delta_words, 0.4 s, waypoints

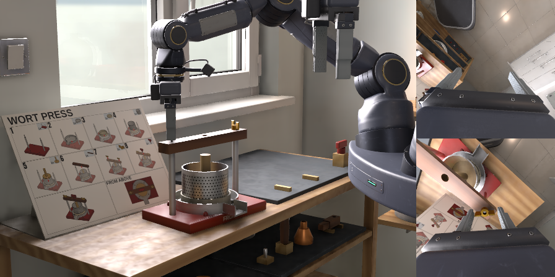R -87 268 1502, 0 100 0, 4 0 -100, 55. L 191 84 1037, 0 100 0, 12 0 -99, 110. Base. Camera 490, 0 18 98, 100 1 0

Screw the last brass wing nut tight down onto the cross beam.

R left 11 up 6 away 1 tipaway 0 L right 0 tipaway 0 B500500500
